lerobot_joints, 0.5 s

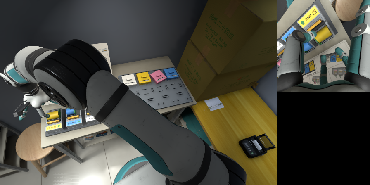R joints -31 60 69 0 51 43, 631 343 126, 0 0 -100, 98 -21 0, 69, tips 0 -43 150, 106 -34 136, 25 34 150, -25 34 150, -109 -35 133. Torso joints 842. Base. Camera 148 174 815, 44 -34 -83, -49 -87 10
{"j1.pos": -30.9, "j2.pos": 59.9, "j3.pos": 68.9, "j4.pos": 0.0, "j5.pos": 51.3, "j6.pos": 43.0, "grip.pos": 44, "thumb_x.pos": 0.0, "thumb_y.pos": -42.9, "thumb_z.pos": 150.3, "index_x.pos": 105.7, "index_y.pos": -34.4, "index_z.pos": 135.5, "middle_x.pos": 24.9, "middle_y.pos": 34.2, "middle_z.pos": 150.0, "ring_x.pos": -25.0, "ring_y.pos": 33.9, "ring_z.pos": 149.9, "little_x.pos": -108.8, "little_y.pos": -35.4, "little_z.pos": 132.8, "t1.pos": 841.8, "forward.pos": 0.0, "left.pos": 0.0, "turn_left.pos": 0.0}

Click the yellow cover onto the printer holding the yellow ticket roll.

{"j1.pos": -30.9, "j2.pos": 59.9, "j3.pos": 68.9, "j4.pos": 0.0, "j5.pos": 51.2, "j6.pos": 43.0, "grip.pos": 100, "thumb_x.pos": 0.0, "thumb_y.pos": -89.9, "thumb_z.pos": 147.0, "index_x.pos": 85.3, "index_y.pos": -27.3, "index_z.pos": 146.1, "middle_x.pos": 52.9, "middle_y.pos": 72.7, "middle_z.pos": 146.5, "ring_x.pos": -53.1, "ring_y.pos": 72.4, "ring_z.pos": 146.3, "little_x.pos": -85.8, "little_y.pos": -27.5, "little_z.pos": 146.2, "t1.pos": 841.8, "forward.pos": -0.2, "left.pos": 0.1, "turn_left.pos": 0.0}
